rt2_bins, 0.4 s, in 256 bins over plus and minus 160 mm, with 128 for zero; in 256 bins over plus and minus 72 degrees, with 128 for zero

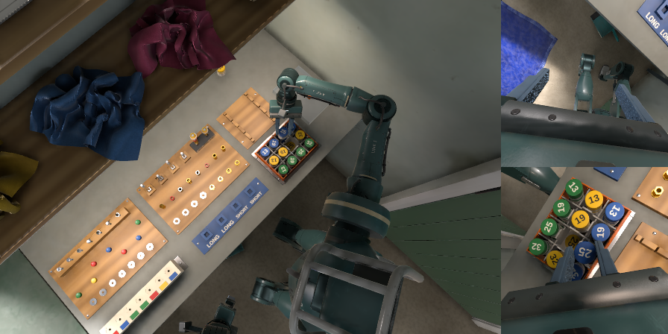R 334 -451 93, -20 50 -84, 93 37 0, 35. L 288 198 230, 0 -1 -100, 0 -100 1, 110. Base. Camera 292 -33 1239, 9 -21 -97, -93 -38 0

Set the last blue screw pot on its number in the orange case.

0 128 128 104 128 128 128 188 128 128 128 128 128 128 0 128 128 128
